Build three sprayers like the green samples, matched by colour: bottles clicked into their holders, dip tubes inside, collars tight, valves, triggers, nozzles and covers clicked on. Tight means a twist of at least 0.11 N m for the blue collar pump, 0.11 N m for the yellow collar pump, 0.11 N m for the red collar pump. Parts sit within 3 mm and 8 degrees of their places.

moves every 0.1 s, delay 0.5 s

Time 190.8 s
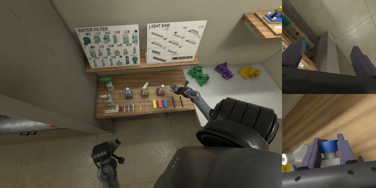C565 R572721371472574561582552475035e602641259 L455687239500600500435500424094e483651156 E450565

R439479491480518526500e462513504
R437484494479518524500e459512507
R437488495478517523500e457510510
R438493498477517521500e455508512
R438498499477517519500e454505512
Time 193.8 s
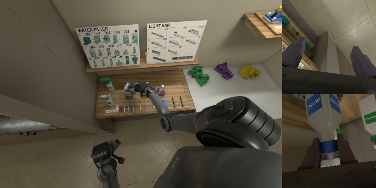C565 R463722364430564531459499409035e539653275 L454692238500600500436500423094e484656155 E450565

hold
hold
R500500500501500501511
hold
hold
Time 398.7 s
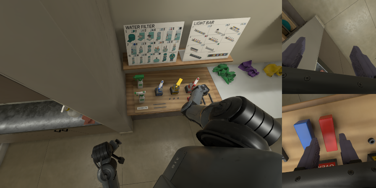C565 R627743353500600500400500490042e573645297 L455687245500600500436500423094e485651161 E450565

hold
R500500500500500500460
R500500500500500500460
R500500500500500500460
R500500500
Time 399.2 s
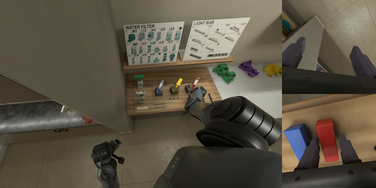C565 R626752353500600500400500490042e578642301 L456687245500600500436500423094e485651161 E450565

R500500500500500500471
hold
hold
hold
hold
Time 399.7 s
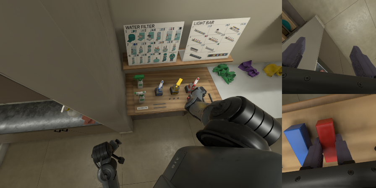C565 R626752353500600500400500490028e578642300 L456687245500600500436500423094e485651161 E450565

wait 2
R501490500
R501478500500497500500
R499469499499488498500
R499463498499478496500
R500454499498467495500
R501447500497458495500
R502447501496454496500
R502450503495453497500
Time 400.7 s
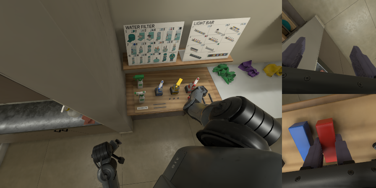C565 R627745353500600500401500486028e573646295 L455687245500600500436500423094e485651161 E450565

R504453508495453498500
R506457512494453500500
R506463517494453501500
R505470523495454502500
R505477530496454503500
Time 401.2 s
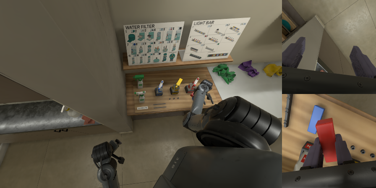C565 R627719353510599499434506425028e575650277 L455687245500600500436500423094e485651161 E450565

R504484536497455504500
R502492543498456505500
R500499546499459506500
R500502540500468505500e515478536
R499503528500479504500
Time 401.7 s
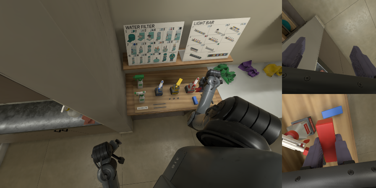C565 R630698362510599499517497402028e581647287 L455687245500600500436500423094e485651161 E450565

R498504514500490502500
hold
hold
hold
R500506500499500498500
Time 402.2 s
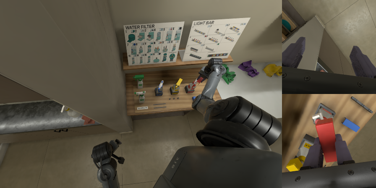C565 R630696384501600500578499438028e589636307 L456687245500600500436500423094e485651161 E450565

R500512500498500497500
R499514499497500496500
R498512500497500496500
R497510500497500495500
R498507499497500495500
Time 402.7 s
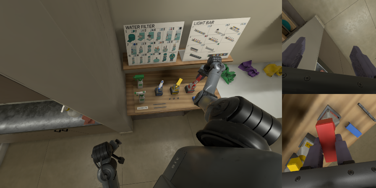C565 R630697386500600500582500442028e589635308 L456687245500600500436500423094e485651161 E450565

R499505499
R500504500
R501502499
R502501498
hold
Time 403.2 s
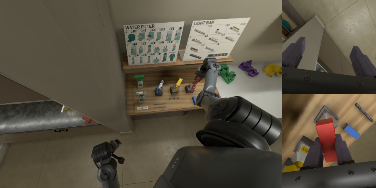C565 R629704386509599494581489443028e592634308 L456687245500600500436500423094e485651161 E450565

hold
R501502499
R501504499
R501505499503500505500
R500505500507500509500
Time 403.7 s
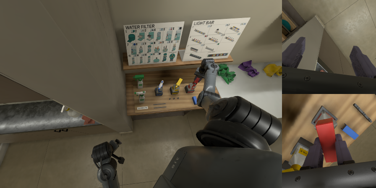C565 R630705386510599493581488443028e592634308 L455687245500600500436500423094e485651161 E450565

R500503500506500507500
hold
hold
hold
R498507498499500500500
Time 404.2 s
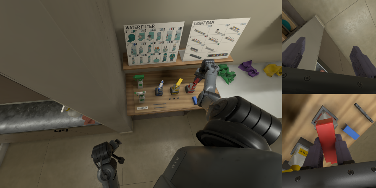C565 R630707385504600497582495442028e592634307 L455687245500600500436500423094e485651161 E450565

R497512496499500501500
R496517494499500501500
R495521492498500501500
R495521492
hold
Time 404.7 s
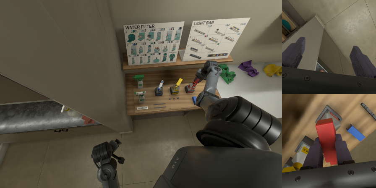C565 R630707386501600500582499442028e591634307 L456687245500600500436500423094e485651161 E450565

hold
R496515495499500501500
R497509497500500500500
R499504499
R500499501500500500500
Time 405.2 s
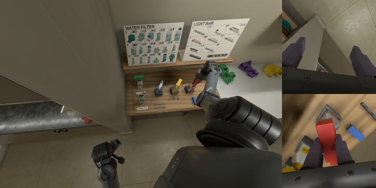C565 R630708385500600499582500442028e591635307 L456687245500600500436500423094e485651161 E450565

R501498501
R501498501501500500500
hold
hold
R500498501500500500511
hold
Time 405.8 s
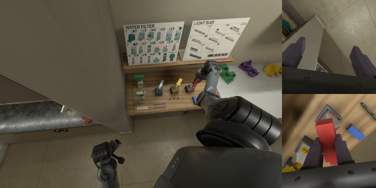C565 R630707385500600499582499442028e592634308 L455687244500600500436500423094e485651161 E450565

hold
hold
hold
hold
R500501499
hold
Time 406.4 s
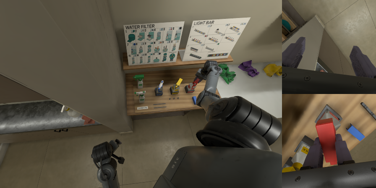C565 R630707385500600500582500442028e592634308 L455687245500600500436500423094e485651161 E450565

hold
hold
hold
hold
R500491500
R500482500
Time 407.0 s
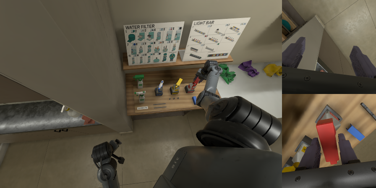C565 R630707386500600500582500442039e592634308 L456687245500600500436500423094e485651161 E450565

R500480501
R499484500
R499491500
R500497500
hold
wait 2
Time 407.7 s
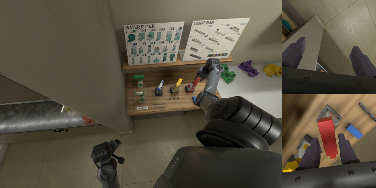C565 R630700386500600500582500442039e590635307 L456687245500600500436500423094e485651161 E450565

hold
B497497500
B490489500
B480478500
B470469500
B464462500
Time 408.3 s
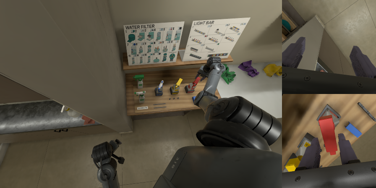C565 R630698386500600500582500442039e590635308 L455687245500600500436500423094e485651161 E450565

B462459500
B464461500
B469467500
B477475500
B487486500
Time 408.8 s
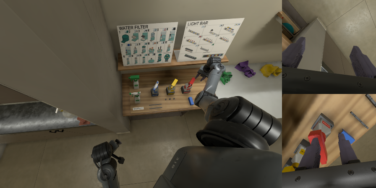C564 R640696381500600500582500443039e601633303 L467685239500600500436500423094e497649156 E450565

hold
hold
hold
hold
hold
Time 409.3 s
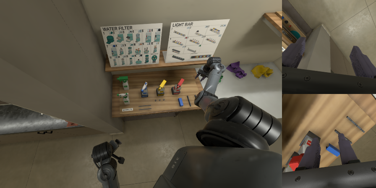C564 R636699383500600500582500443039e596636304 L463688240500600500436500423094e493652157 E450565

hold
R494504486500516500503
R486509471500533500500
R478516461500543500500
R476518460500548500500
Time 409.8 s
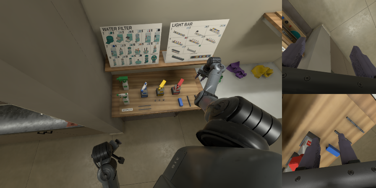C564 R634699383500600500582500443039e595636304 L461687240500600500436500423094e491652157 E450565

R474520462500551500500
R472524464500551500500
R471528467500550500500
R473531470500550500500
R475535476500551501500
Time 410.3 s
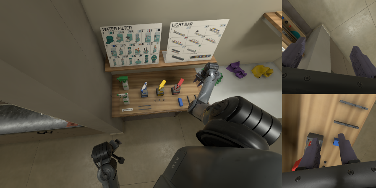C564 R626704368500600500535500406039e583646289 L461688240500600500436500423094e491652157 E450565

R478539480500551501500
R482543486499550500500e480500503
R487544491499548500500
R494538497500540500500
R499530500500529499500
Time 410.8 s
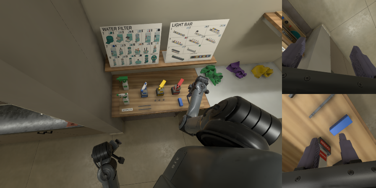C564 R612720350500600501442500418042e570652271 L461688240500600500436500423094e491652157 E450565

R500516501500516499500
hold
hold
hold
R500512501
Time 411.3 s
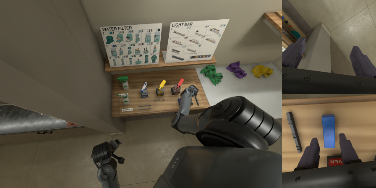C564 R606742346500600500401500485042e561651278 L461687240500600500436500423094e491652157 E450565

R500523501
R500523500
R500516500
R500509500
hold
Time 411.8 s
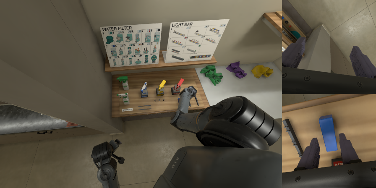C564 R606745346500600500401500489042e561650280 L461687240500600500436500423094e491652157 E450565

hold
R500500500500500500460
R500500500499500500460
R500500500500500500460
hold
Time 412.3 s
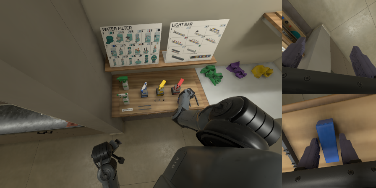C564 R606753346500600500401500489042e563649284 L461687240500600500436500423094e491652157 E450565

R500500499500500500471
hold
hold
hold
hold
hold
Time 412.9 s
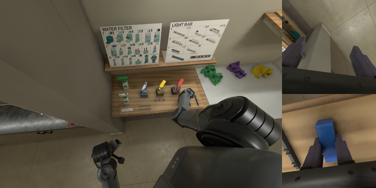C564 R606753346500600500401500489028e563649284 L461688240500600500436500423094e491652157 E450565

hold
R500489500500499500500
R498478500500497500500
R491470501500489498500
R483466502500479497500
R473461501500469496500
R465457500500463495500
R459458498500460495500
R456460497499460496500
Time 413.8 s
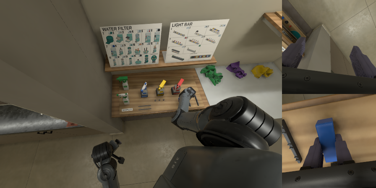C564 R605744347502600500402502481028e561651278 L461688240500600500436500423094e491652157 E450565

R453463497497461497500
R451466497496461497500
R449469498496461498500
R448471499496461499500
R446474503496461499500
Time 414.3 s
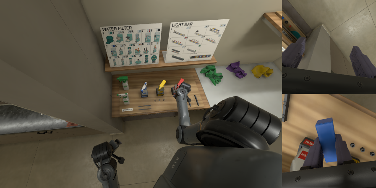C564 R585721346509599504435509424028e570652257 L461688240500600500436500423094e491652157 E450565

R445478507495461500500e497501525
R444481513495461501500e484503529
R444485518496462501500
R445489522496463502500
R447492527496464503500
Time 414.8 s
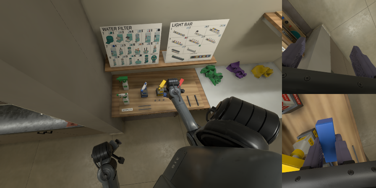C564 R557705345511599505503505400028e581651257 L461687240500600500436500423094e491652157 E450565

R451496532497466504500
R456499534498469504500
R467500529498477503500
R478501521499485502500
R490501511500492502500
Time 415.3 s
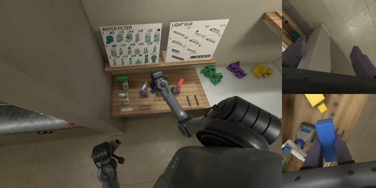C564 R527697355505600502568498427028e566651275 L461687240500600500436500423094e491652157 E450565

hold
hold
hold
hold
hold
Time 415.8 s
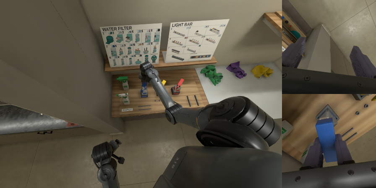C564 R511697368500600500591500458028e553647288 L461687240500600500436500423094e491652156 E450565

R500501500
R499501500
hold
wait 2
R500506500499500498500
R499512500498500496500
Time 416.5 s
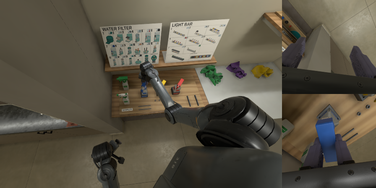C564 R511698368500600500591500458028e553647288 L461687240500600500436500423094e491652157 E450565

R498514501498500496500
R498512500498500496500
R498509499498500495500
R498507499498500495500
R500506500
R500504500499500499500
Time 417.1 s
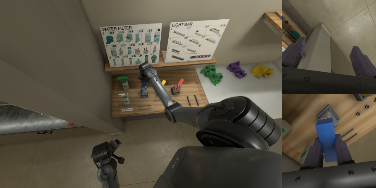C564 R511701368503600498591496458028e553646291 L461687240500600500436500423094e491652157 E450565

R501502499
R502500498
R503500498
hold
R501502499
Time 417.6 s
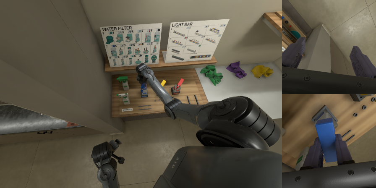C564 R510706368510599495590488459028e552645295 L461687240500600500436500423094e491652157 E450565

R501504499500500500500
R500506500503500506500
R500506500505500511500
R501504499504500508500
R500501500
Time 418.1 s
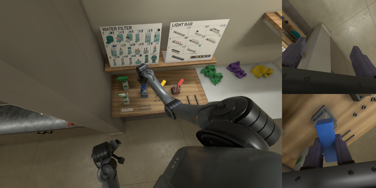C564 R511706368510599495590488459028e553645294 L461687240500600500436500423094e491652157 E450565

hold
hold
R500506498
R501511497499500499500
R502516494498500499500
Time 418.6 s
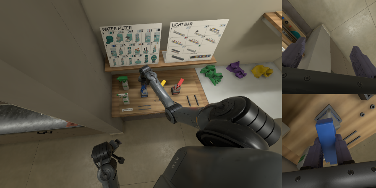C564 R511708368499600500591501458028e553647288 L461687240500600500436500423094e491652157 E450565

R503519493
R503520493
R503520493498500499500
hold
hold
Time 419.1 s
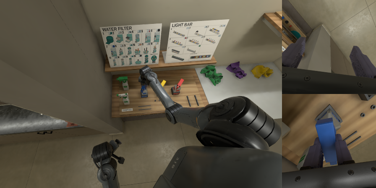C564 R511708368500600500591500458028e553647288 L461688240500600500436500423094e491652156 E450565

R502515495499500500500
R501509496
R500504498500500500500
R500499500
R500498501500500500500
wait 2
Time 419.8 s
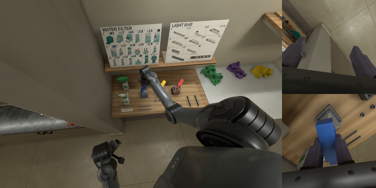C564 R511708368500600500591500458028e553647288 L461688240500600500436500423094e491652156 E450565

R500498501500500500511
hold
hold
hold
hold
R500501499
